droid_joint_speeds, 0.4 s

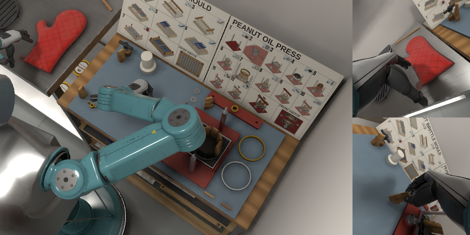R joints 114 47 -126 137 46 -85 98, 408 -238 160, -1 -26 -97, 100 -9 2, 4, tips 15 37 124, 24 58 125, 6 56 125. L joints 11 39 -7 134 28 -92 30, 415 282 121, 0 0 -100, -100 0 0, 96, tips 15 12 123, 21 -106 124, 4 -106 125. Torso joints 361. Base. Camera -57 -578 1387, 34 16 -92, 42 -91 -1

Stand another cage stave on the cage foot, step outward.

[0.18, 1.37, 0.24, 0.11, 0.07, 0.56, -1.74, 1.00, 0.000, 0.000, 0.000, 0.000, 0.000, 0.000, 0.000, 0.000, 0.000, -0.01, 0.00, 0.00, -0.01, -0.01, 0.02, -0.01, 0.00, 0.000, 0.000, 0.000, 0.000, 0.000, 0.000, 0.000, 0.000, 0.000, 0.005, 0.000, 0.000, 0.000]
